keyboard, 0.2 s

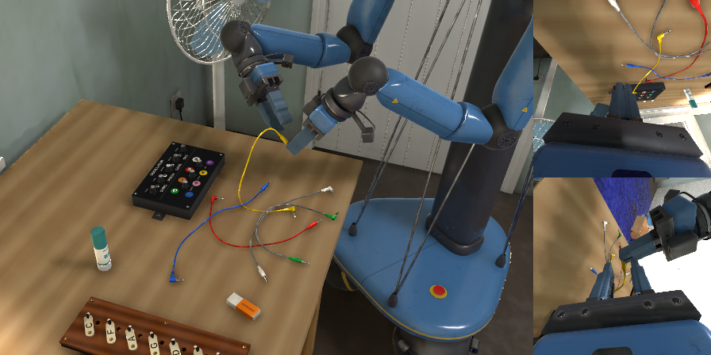R 53 735 1063, 45 53 -72, 39 -84 -38, 32. L 85 761 1015, -57 82 7, -41 -21 -89, 2. Camera 867, 2 64 77, 100 -3 0

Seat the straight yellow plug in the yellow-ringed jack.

R> a1 f9 s22 L> x2
